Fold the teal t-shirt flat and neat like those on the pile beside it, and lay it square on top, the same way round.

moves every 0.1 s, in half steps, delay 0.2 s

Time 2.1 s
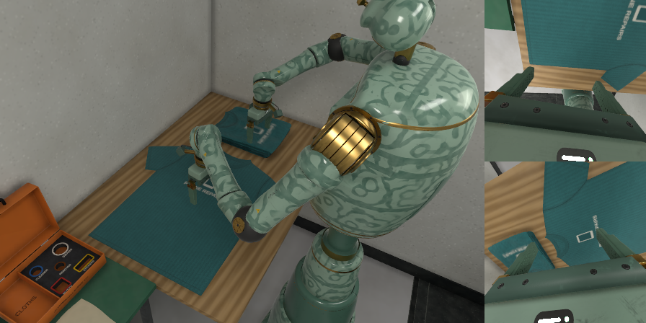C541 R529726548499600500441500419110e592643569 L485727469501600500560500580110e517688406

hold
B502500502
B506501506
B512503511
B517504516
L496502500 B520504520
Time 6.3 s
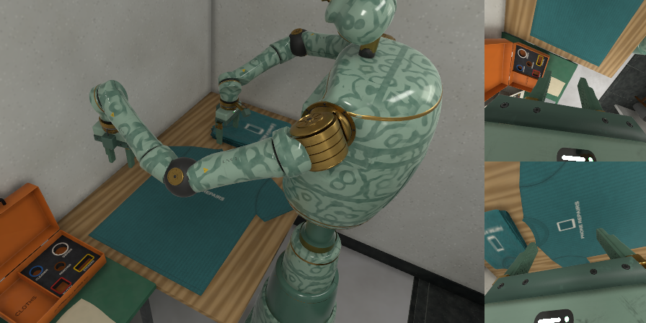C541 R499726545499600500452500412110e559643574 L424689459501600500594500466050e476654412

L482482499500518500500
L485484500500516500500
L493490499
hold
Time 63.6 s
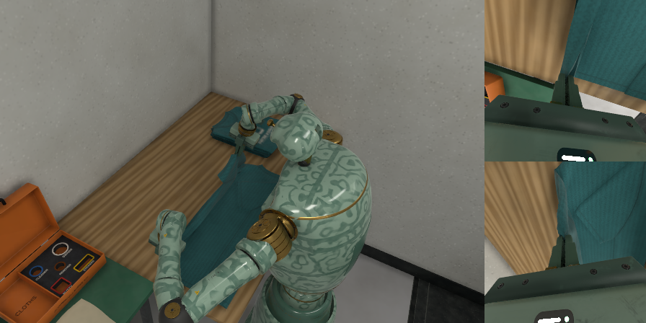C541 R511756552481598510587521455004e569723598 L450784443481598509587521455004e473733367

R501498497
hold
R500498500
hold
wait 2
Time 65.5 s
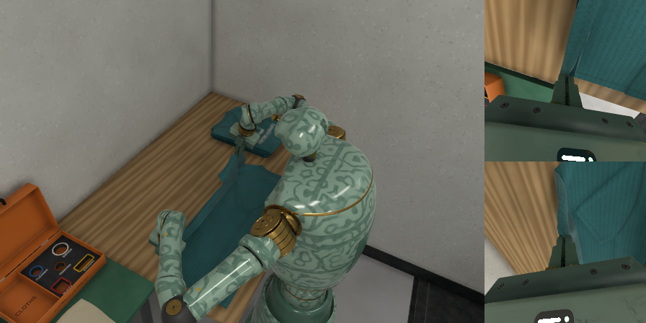C541 R510756552482598510587521455004e571722595 L450784443481598509587521455004e476729367

Re512492488 Le512480502
Re514492487 Le512478502
R502500499e514490487 Le511478504
Re514490487 Le511478504
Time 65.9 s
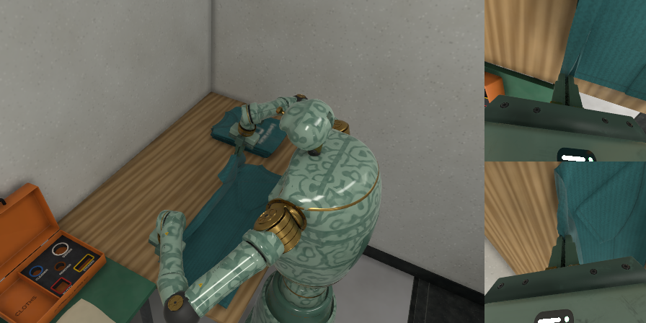C541 R510756552482598510587521455004e574720593 L450784443481598509587521455004e478725368

Re514490487 Le511478504
Re514488487 Le511478504
Re514488487 Le511478504
Re513488486 L500498500e511480504
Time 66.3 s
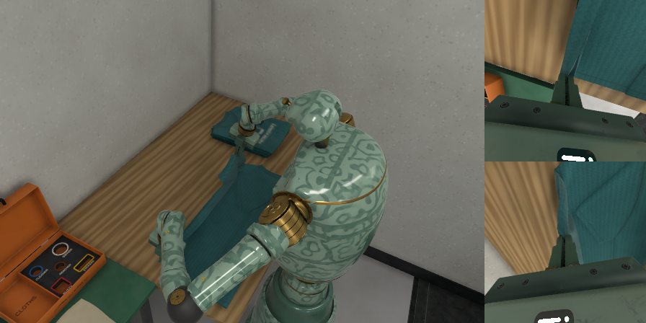C541 R510756552482598510587521455004e577718590 L450784443481598509587521455004e480720369

Re513486486 Le511480506
Re513484486 Le511478506
Re513484486 Le511476506
Re513484486 Le509476507
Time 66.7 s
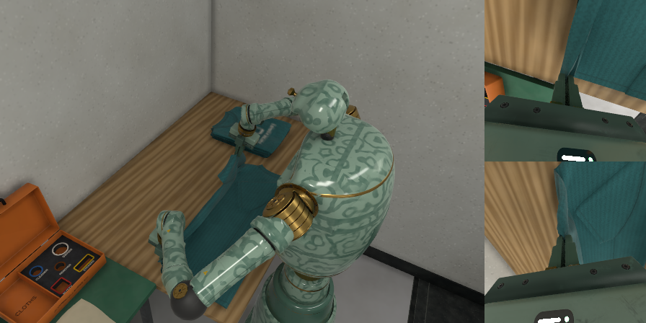C541 R510756552482598510587521455004e580715587 L450784443481598509587521455004e482715370

R502498499501500502500e513482486 Le509478507
Re512480486 Le509476507
Re512480486 Le510478509
Re511480484 Le510478509
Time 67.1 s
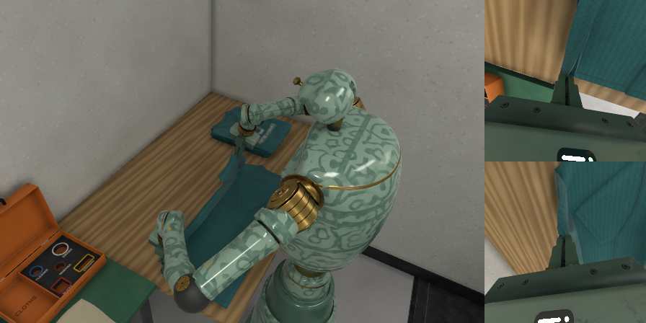C541 R510756552481598510587521455004e582711584 L450784443481598509587521455004e484710372

Re511478484 Le510476509
Re509476485 L500498500e511476510
Re509476485 Le509476511
Re508478488 Le508476509
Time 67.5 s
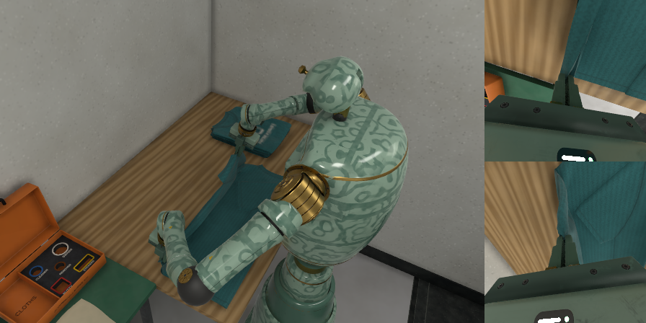C541 R510756552481598510587521455004e585706581 L450784443481598509587521455004e486705375

Re506480489 L500496500e508480508
Re505484491 Le507484506
R502496499e503486492 Le507488506
Re504488494 Le504488505
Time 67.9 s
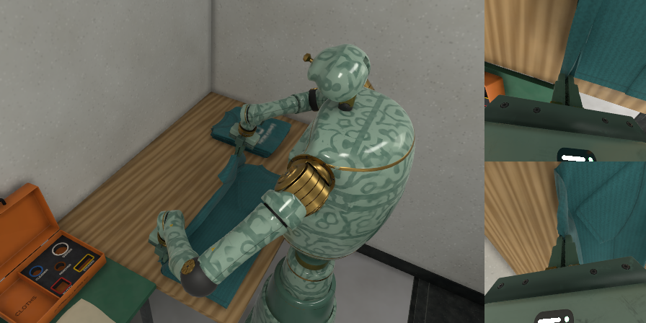C541 R510756552481598510587521455004e586702578 L450784443481598509587521455004e488701377

Re502490495 Le503490503
hold
Re501494497 Le503494501
hold
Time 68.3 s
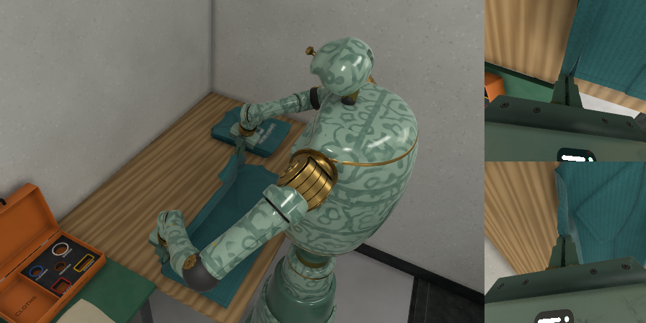C541 R510756552481598510587521455004e587700577 L450784443481598509587521455004e488699378

hold
hold
hold
hold
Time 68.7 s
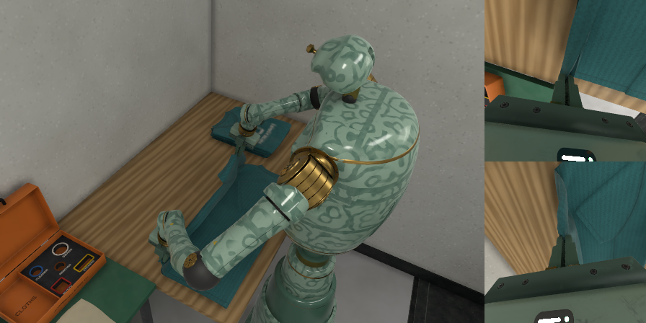C541 R510756552481598510587521455004e587699577 L450784443481598509587521455004e489699379

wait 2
R513496494501500502500 L503494497502500504500
R524492490503500503500 L508490494504500505500
R533492486504500505500 L512488493504500505500
R537492484502500506500 L511486491502500506500
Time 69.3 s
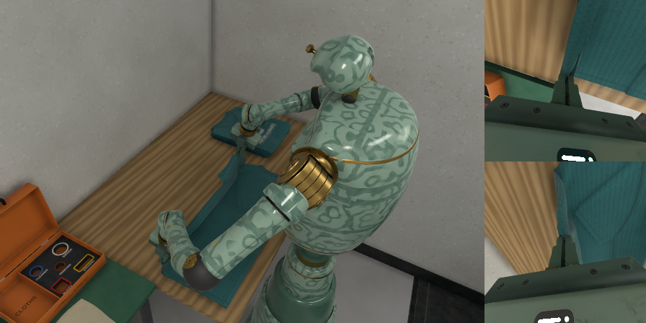C541 R513755551480597511586523455004e589699577 L451783443479597511586523455004e489698377

R540496483502500506500 L514486492502500506500
R542498482503500507500 L515488489503500507500
R548502479504500509500 L515490489504500509500
R550508479506500508500 L517492488504500509500
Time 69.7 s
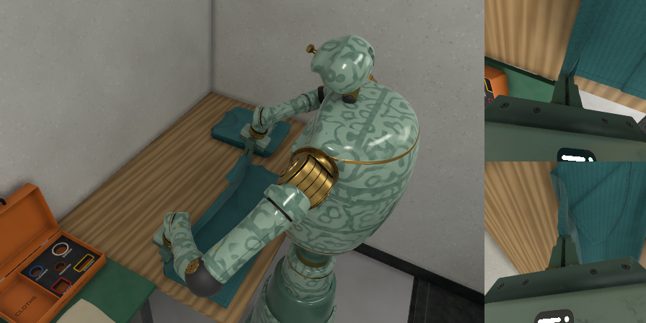C541 R521754548475596513585528456004e596699579 L454780440475596513585528456004e491697372

R547520478505500507500 L518502490506500508500
R544532477503500507500 L516512491506500508500
R544540477504500509500 L514518492504500509500
R544544477504500509500 L517518493504500509500
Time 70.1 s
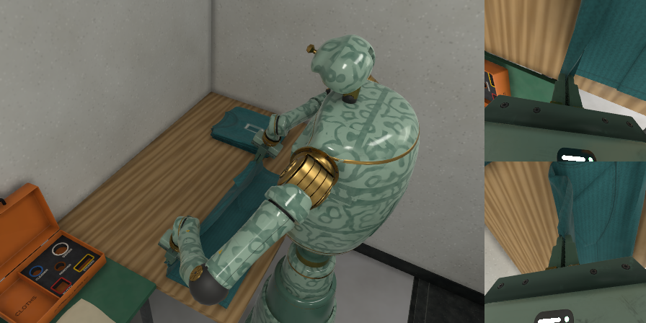C541 R531758543469594516583535456004e605701578 L457781438469594516583535457004e494696368

R541546480506500508500 L517518493505500511500
R538546482507500510500 L512518493505500511500
R532546482504500509500 L511518495506500508500
R529546486504500509500 L511518495506500508500
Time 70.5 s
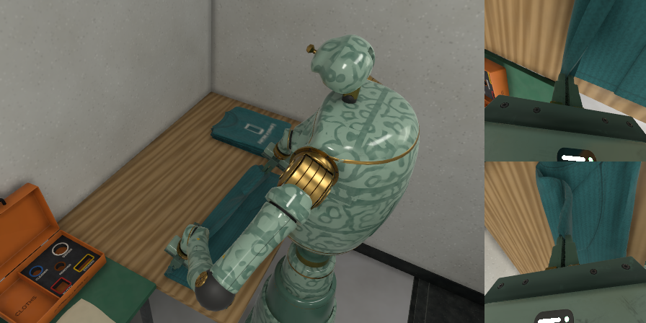C541 R540769538463591520580542458004e613704575 L460785437462591519580543458004e498699366

R525546487504500509500 L508518494504500509500
R521542489503498507500 L507516495503500507500
R518538492503498507500 L507516497503500507500
R513534494502500506500 L506514498503500507500
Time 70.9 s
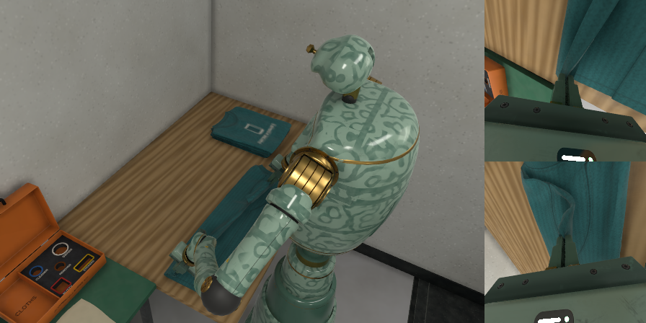C541 R546779535457587523578548460004e618707571 L462789436457588522578548460004e501701365

R509528496504502505500 L504512498502500506500
R507524497504500505500 L502510499502500504500
R506514498
hold
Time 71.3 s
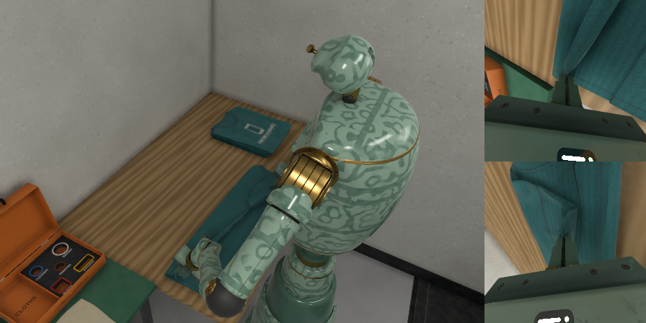C541 R548785534454585525575553461004e620709568 L463792435453585524576552460004e503703365

hold
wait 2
R483468505496500495500 L493488505498500496500
R467440510493500490500 L485478511496500491500
R462438512495500489500e471484523 L481478511495500489500
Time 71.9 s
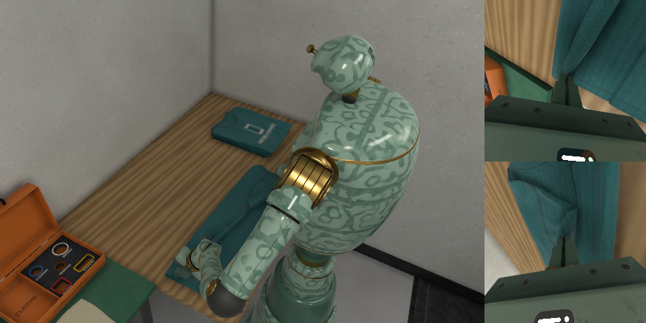C541 R548785534454585525576552461004e619709569 L463792435454585524576552460004e502703365

R461450515496500491500e467488519 L481484511496500491500
R457454516496502491500e465490515 L481486512494500492500
R454454515495500489500 L482486514493500490500
R452452521493500490500 L481486512495500489500
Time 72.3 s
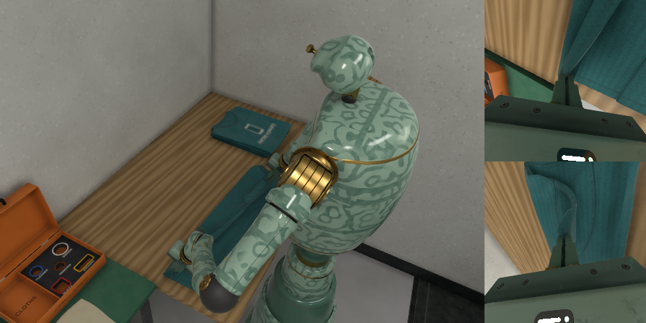C541 R539773537461589521579545459004e612706573 L459788438460589521579545459004e498700368

R449452524493500490500 L482486510495500489500
R448454527495500489500 L483486507493500488500
R446456527495500489500 L483488507493500488500
R443462529493500490500 L482490510495500489500
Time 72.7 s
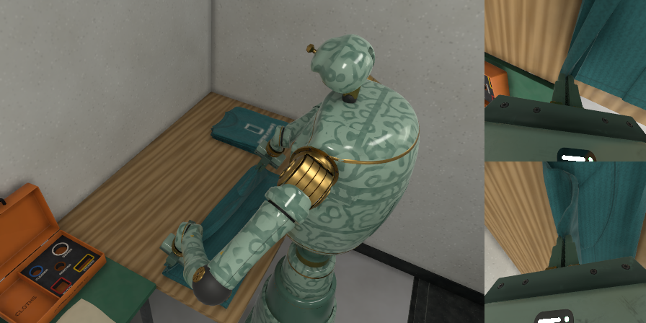C541 R529763542468593517583536457004e603703576 L455785440467593517583537457004e493699372

R441470530493502490500 L482494510495500489500
R444478531495500489500 L482496510493500490500
R443482529495500489500 L482496510493500490500
R446490527496500491500 L484498509495500489500
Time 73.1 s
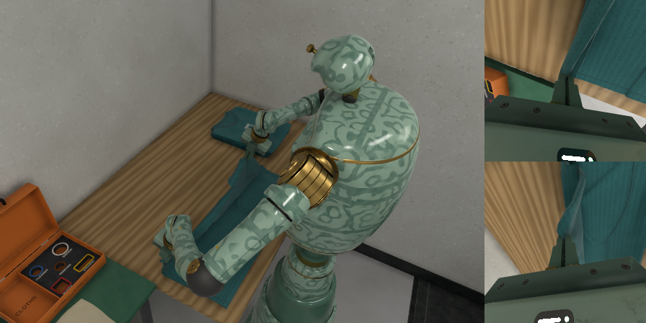C541 R516755548476596513585528455004e591700577 L451783443476596513585527456004e490698377

R450494526494500492500 L486500508496500491500
R457500523495500493500 L488502507497500493500
R463504520498500494500 L487502506497500493500
R470508515498500496500 L489500505496500495500
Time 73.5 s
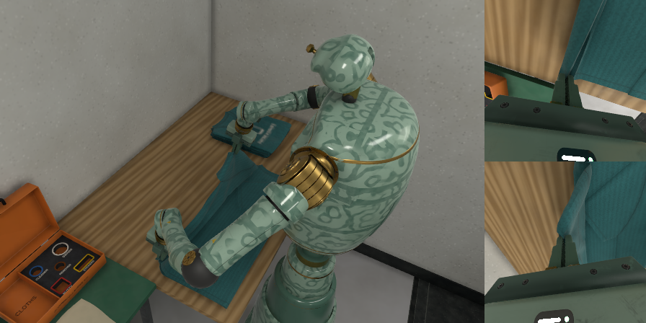C541 R505753554483598509587519455004e580698575 L447783445483598509587520455004e487699382

R475508513498500496500 L493500503497500497500
R484504509 L497502503
R491502504 L498502501499500498500
R501500502500502500500
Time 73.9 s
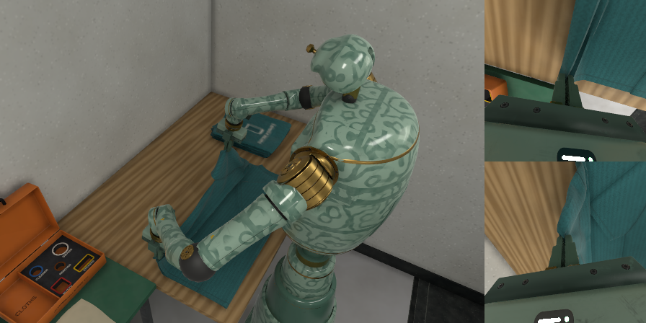C541 R498755558487599507588515455004e575698573 L445784446486599507588515454004e486699385

R507498497 L501498497
R514496492501500502500 L504496498501500502500
R519496489502500504500 L507496497502500504500
R527496486502500504500 L511498495502500506500
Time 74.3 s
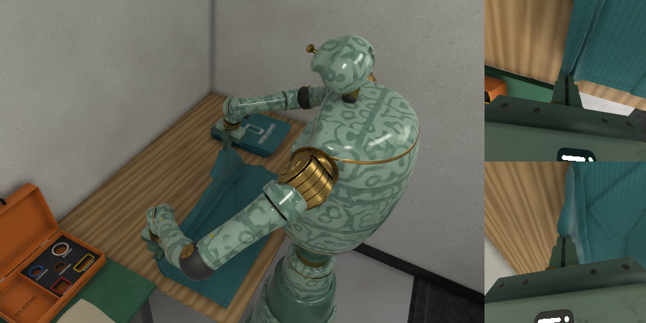C541 R498755558487599507587515454004e576698574 L445784446487599507588515454004e486699385

R534498483502500506500 L513498494504500505500
R540502481502500506500 L512498493504500505500
R543506479505500507500 L512498493503500507500
R548510475505500507500 L517500493504500509500
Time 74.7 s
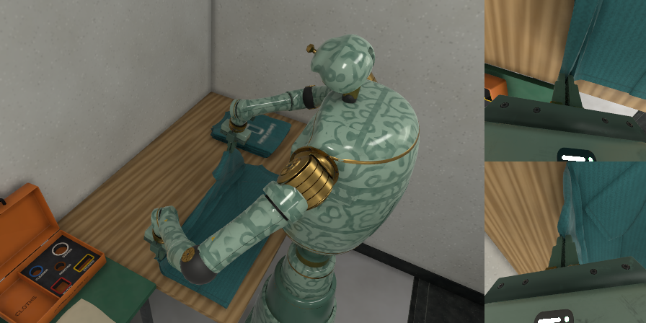C541 R505755554482598509587520454004e583699576 L447783445483598509587519455004e487699381

R554514473504500509500 L518502490504500509500
R555520472504498509500 L518504490506500508500
R555524470506498508500 L518504490507500510500
R555530470507500510500 L518506490505500511500
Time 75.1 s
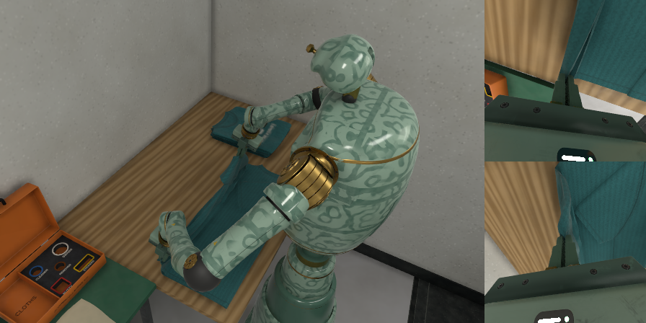C541 R515757549476596513585527455004e593701577 L451784443477597512585526455004e490699376

R554536473505500511500 L518508490505500511500
R552538473505500511500 L516510491505500511500
R550542474505500511500 L517512493507500512500
R544544477507500510500 L515512494507500512500
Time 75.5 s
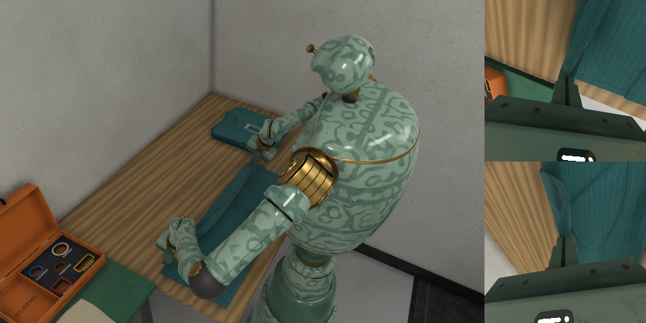C541 R527764543469594516583535457003e604704575 L454785441469594516583535457004e494699372

R541544478507500510500 L512512493505500511500
R534544483504500509500 L510514493504500509500
R529542487504500509500 L509514496506500508500
R525540487504500509500 L507512497505500511500
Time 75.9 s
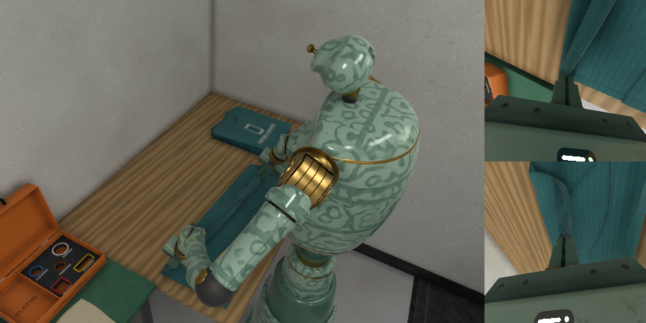C541 R536774538462590521580543458003e612708571 L457788439462590520580543458004e498701369

R521536489504500509500 L506512498504500509500
R517532493505500507500 L506512498503500507500
R511528495504500505500 L506510498504500505500
R507522495502500506500 L504508498502500506500
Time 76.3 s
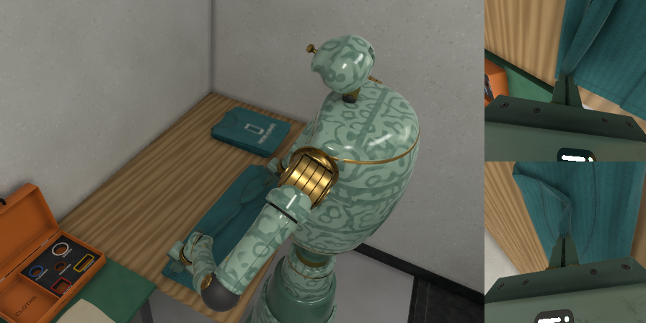C541 R541783535456587523577550460003e616710568 L459791439456587523577550460004e501704368

R505518496 L501506497502500506500
R506512498501500502500 L502504499
R504508500501500502500 L500502500
hold
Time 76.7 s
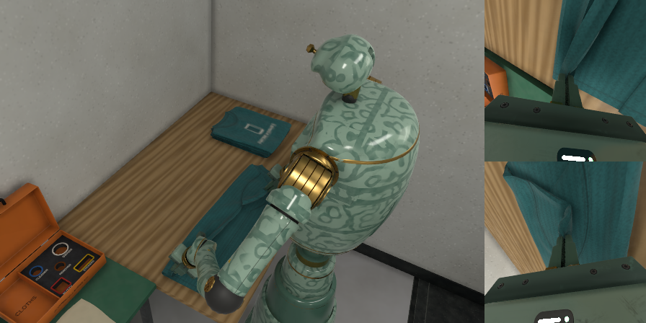C541 R543788534454585525575553461003e617712566 L459793438453585524575553461004e502705368

R500500500
hold
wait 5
R504502498502500504500 L504500498502500504500
R508504494503500507500 L508500494503500507500
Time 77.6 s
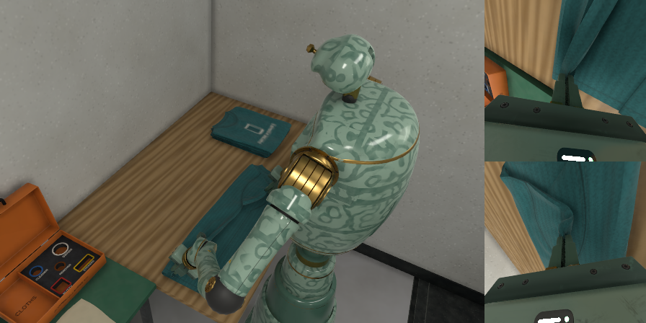C541 R543788534453585525575553461003e617712566 L459793438453585524575553461004e502705368

R514506492507500510500 L514502492507498510500
R516508491507500512500 L516504491507500512500e518506490
R516510491506500513500 L514504492506500513500
R515510489505500511500 L514502492506500513500
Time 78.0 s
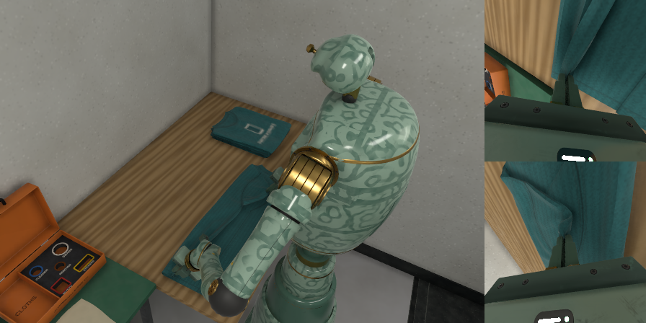C541 R545789533448581528572559463003e620713564 L461794437448581527572558463004e506706366

R513508490507500510500 L515502494507500510500
R512506493506500508500 L511502495506500508500
R507504497502500506500 L507500497502500506500
hold
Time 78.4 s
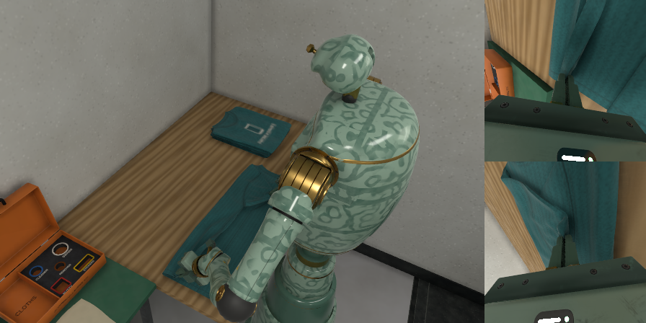C541 R548791531442575531567566465003e622715561 L464794436442575530567566465004e510707364

hold
hold
L500500500
R500498500
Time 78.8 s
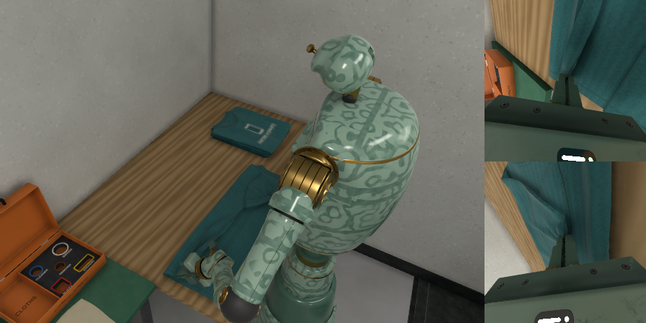C541 R548792531441574531566567466003e623715560 L465794435441574531566567466004e511708364

L498500501
hold
hold
L500500500
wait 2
R500500500500500500510 L500500500500500500510
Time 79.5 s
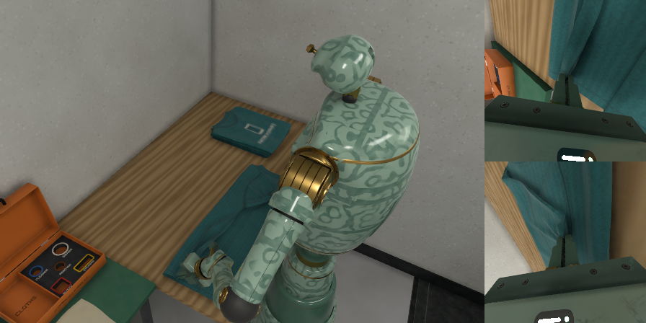C541 R548792531441574532566567466003e623715560 L465795435441574531566567466004e511708364

R500500500500500500509 L500500500500500500508
hold
hold
hold
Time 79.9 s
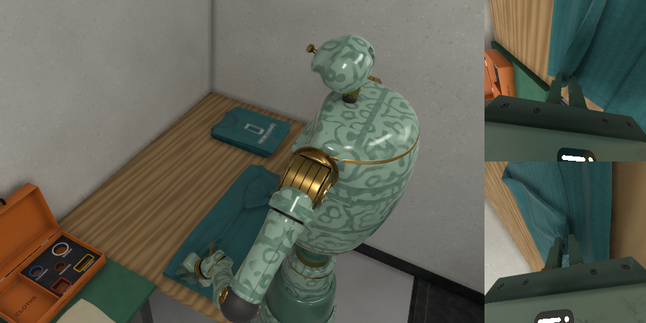C541 R548792531441574531566567466012e623715560 L465795435441574531566567466012e511708364

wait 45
R500500500500500500510 L500498500500500500511
hold
hold
R500498500 L500500500
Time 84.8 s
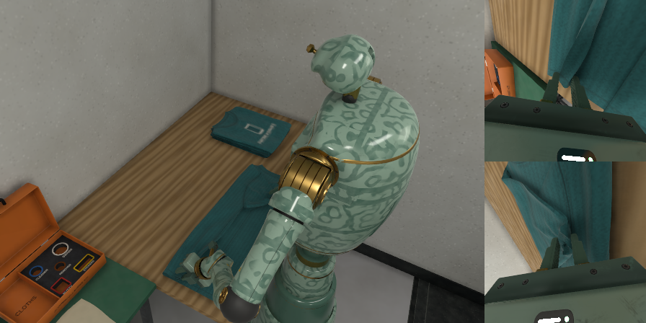C541 R548792531441574531566567465022e623715560 L465794435441574531566567466023e511708364

R502498499 L502500499
R507496497 L507496497
R513492494 L513492494
R518488490 L518490490
R521484489499500498500 L521484489499500498500
R525478487498500494500e508490509 L525478487498500494500
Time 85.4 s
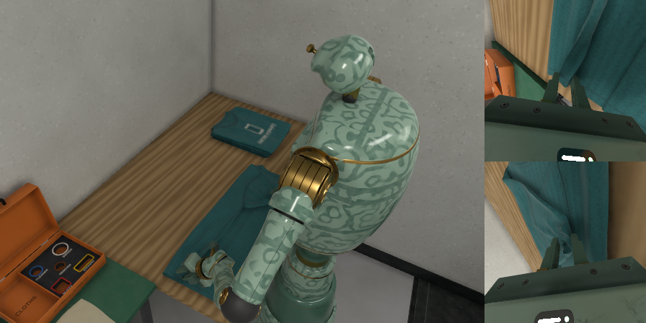C541 R550791530441574532566567466022e625714560 L466793435441574531566567466023e512707362

R525468487496500491504 L525468487496500491503
R521458489493500488500 L521458489493500488500
R516448491490500482504 L518448490490500482504
R511440495489500479500 L513440494489500479500
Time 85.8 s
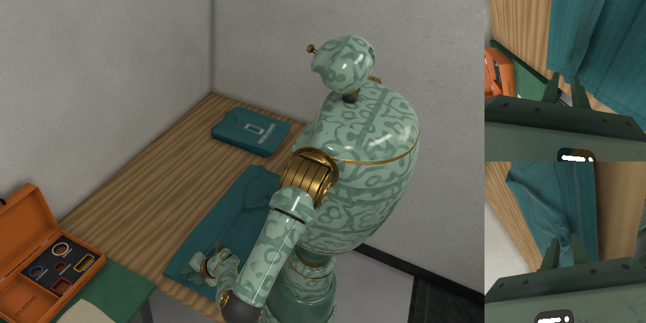C541 R555785527445578529569563464026e627711563 L472788432444578529569563464026e510701357

R507450497492500482500 L507448497489500481500
R501476497496500491500
L500494500
hold
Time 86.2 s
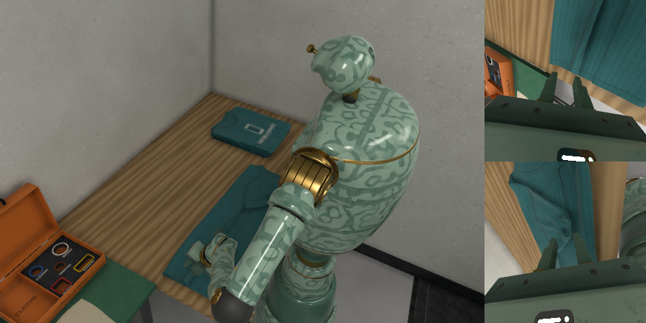C541 R558774526455586524576551460030e628708566 L474777430455586523577550460030e505694355

hold
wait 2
R501500502
hold
hold
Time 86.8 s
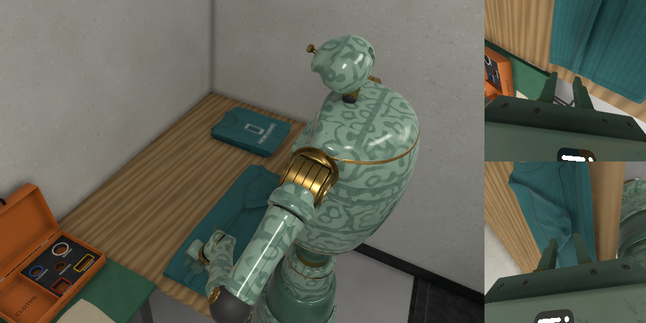C541 R558774526456586524577550460030e628708566 L474777431455587523577550460030e505694355

hold
R496500500500494496518
R490500502501486493500
R486500504501482493500
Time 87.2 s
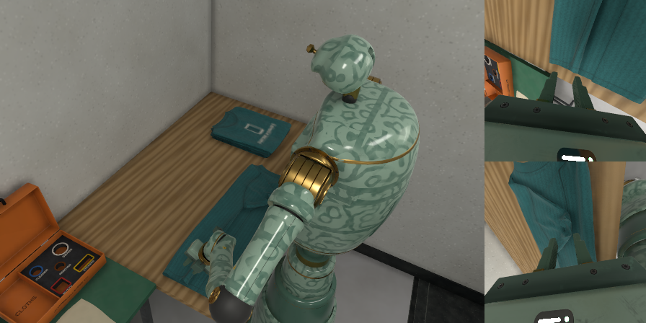C541 R557774526456587523578549461030e627708567 L474777431455587523577550460030e505694355

R485502504501480491500
R484502503500478489500
R482502503502476488500
R482504503502476488500
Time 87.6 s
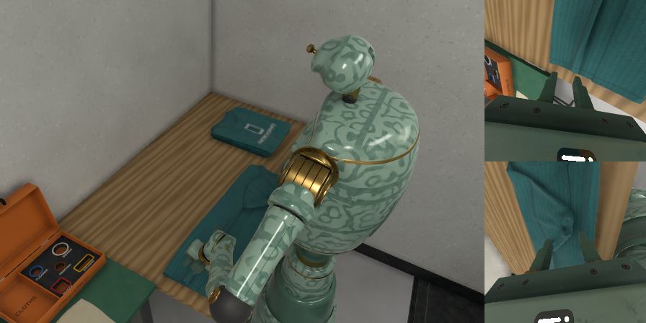C541 R554774527459590517586544474048e623706570 L474777431455587523577550460030e505694355

R480506504501474487500
R478506505500470485500
R478508505500470485500
R478510505501470487500
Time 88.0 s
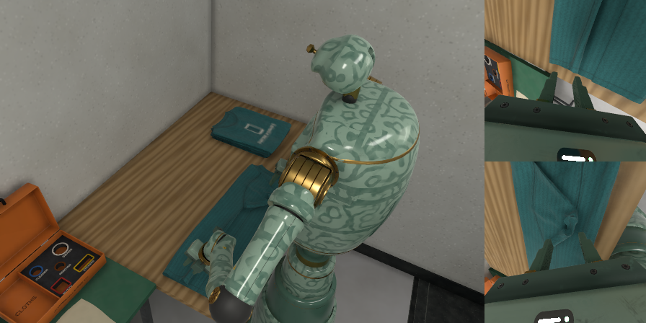C541 R550776528466593510593535493048e617705573 L474777431455587523577550460030e505694355

R477512508503468486500
R477512508502468484500
R477514508500468485500
R477516508500468485500
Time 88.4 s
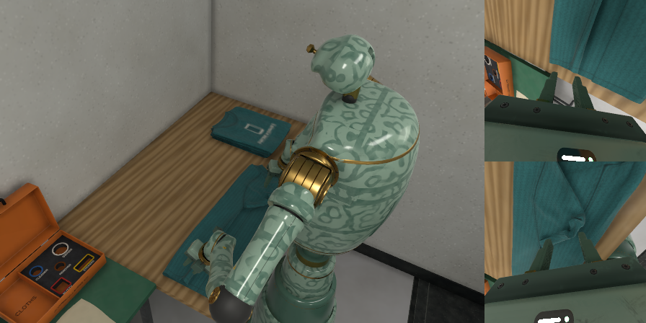C541 R545778529475597505596524516048e609704575 L474777431455587523577550460030e505694355

R479516507502470484500
R481516506503472486500e455496502
R481518506501472487500
R481518506502474488500
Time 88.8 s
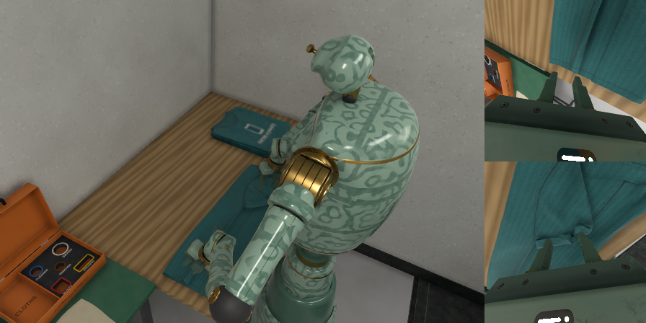C541 R540782531486599501591513538048e599704575 L474777431455587523577550460030e505694355

R483518505502474488500
R485516506502478488500
R487516506501480491500
R487514506501482491500
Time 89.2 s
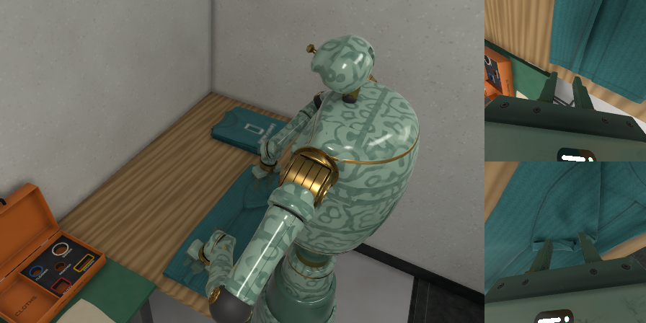C541 R536786532495600500583504556048e591704574 L474777431455587523577550460030e505694355

R489514505501486493500
R496522502501492497500
R502530499
R506528498
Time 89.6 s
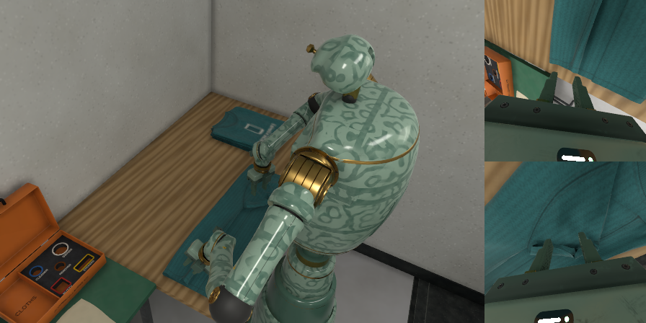C541 R534791533500600501577500564048e587705572 L474777431455587523577550460030e505694355

R507522497500500500500
R514512492
R518504486
R521500482
